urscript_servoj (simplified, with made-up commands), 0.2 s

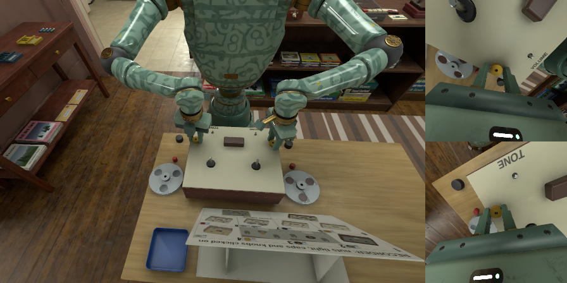R joints 71 30 -79 100 103 -112 -65, 458 -115 116, 1 0 -100, 18 98 0, 24. L joints 79 38 -90 104 104 -100 24, 456 159 117, 0 0 -100, -96 -29 0, 33. Torso joints 330. Base. Camera 876 -4 671, -59 -7 -80, -8 100 -3
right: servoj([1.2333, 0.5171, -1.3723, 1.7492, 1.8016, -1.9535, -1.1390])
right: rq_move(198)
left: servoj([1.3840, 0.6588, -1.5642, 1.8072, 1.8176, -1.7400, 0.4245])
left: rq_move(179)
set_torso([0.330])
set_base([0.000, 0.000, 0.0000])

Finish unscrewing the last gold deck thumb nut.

right: servoj([1.2078, 0.5110, -1.3407, 1.7490, 1.7952, -1.9886, -1.6084])
right: rq_move(212)
left: servoj([1.3524, 0.6594, -1.5251, 1.8073, 1.8102, -1.7685, -0.0513])
left: rq_move(178)
set_base([0.000, 0.000, 0.0001])
